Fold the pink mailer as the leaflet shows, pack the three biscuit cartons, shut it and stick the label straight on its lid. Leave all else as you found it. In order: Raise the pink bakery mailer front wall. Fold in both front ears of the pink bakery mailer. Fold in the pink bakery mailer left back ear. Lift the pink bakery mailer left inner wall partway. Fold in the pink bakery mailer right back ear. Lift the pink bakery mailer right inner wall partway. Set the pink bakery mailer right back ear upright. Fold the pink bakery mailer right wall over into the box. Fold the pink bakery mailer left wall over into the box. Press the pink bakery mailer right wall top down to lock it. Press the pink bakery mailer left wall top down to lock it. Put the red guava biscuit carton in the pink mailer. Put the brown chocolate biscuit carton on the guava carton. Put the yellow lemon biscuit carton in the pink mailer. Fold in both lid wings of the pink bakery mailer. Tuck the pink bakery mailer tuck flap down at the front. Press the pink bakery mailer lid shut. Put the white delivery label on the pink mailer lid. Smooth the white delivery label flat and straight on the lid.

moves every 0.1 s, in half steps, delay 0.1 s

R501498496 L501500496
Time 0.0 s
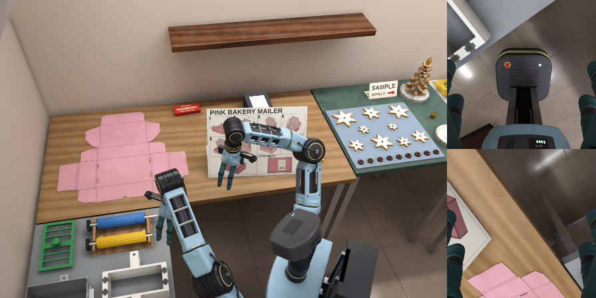C547 R514786491500600500461500408112t519434631i519566631m481566631r481434631e585761497 L466782433500600500540500592112t519566631i519434631m481434631r481566631e499764374

L501498496
R501492498e498492499 L501492496e499494502
R501484498e498484499 L501484496e499486502
R501474498e497474501 L503474497e500476500
R501464496e497466501 L503466497e499466502
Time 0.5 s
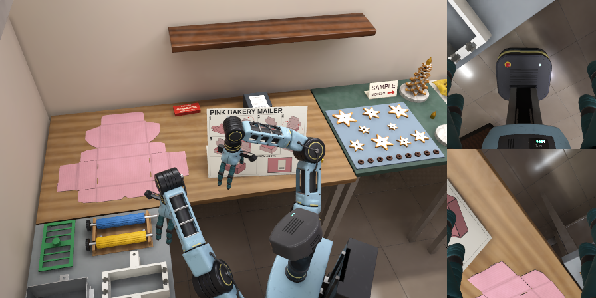C547 R514784491500600500461500408112t519434631i519566631m481566631r481434631e584759497 L466780432500600500540500592112t519566631i519434631m481434631r481566631e499762374

R501454496e497456501 L501456496e499458502
R501446496e498448499 L501448496e501452504
R501438496e496444499 L501438496e502452511
R501430496e495440496 L501430496e513446517
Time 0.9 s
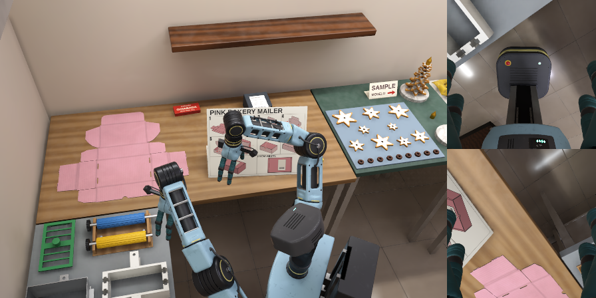C547 R514776491500600500461500408112t519434631i519566631m481566631r481434631e584752497 L466772432500600500540500592112t519566631i519434631m481434631r481566631e499755375

R501432498e495438496 L501432498e510444514
R501434498e496438499 L501434498e505442508
R501436498e498438499 L501436496e501442504
R501438496e498440499 L501440496e497442501
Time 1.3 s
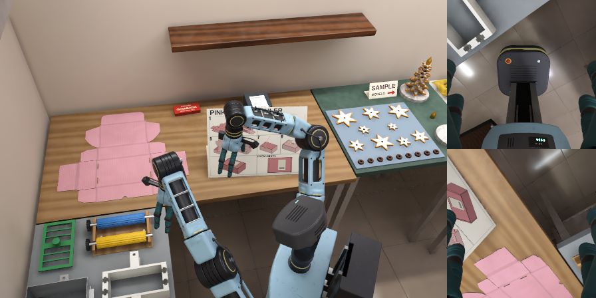C547 R514767491500600500461500408112t519434631i519566631m481566631r481434631e584744497 L466763433500600500540500592112t519566631i519434631m481434631r481566631e501748376

R501440496e498440499 L501440496e497442501
R501436496e498440499 L503438497e501442503
R501436496e498440499 L501436496e503442503
R501436496e498438499 L501436496e501440503
